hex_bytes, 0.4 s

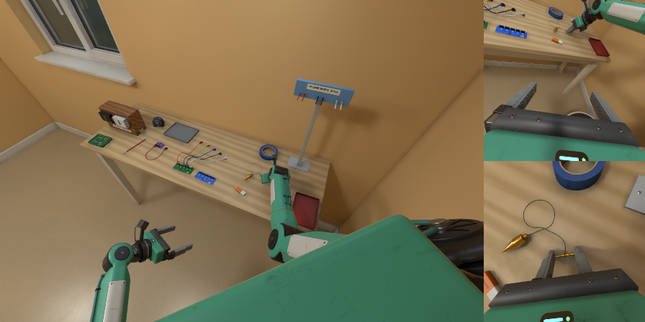R 144 888 644, -10 86 50, 98 0 20, 39. L -232 760 281, 65 56 51, 72 -22 -66, 110. Camera 904, 0 75 66, 100 0 0

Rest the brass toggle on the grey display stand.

8E07CD6BE80D80C7F7BC48017FF808800800800000
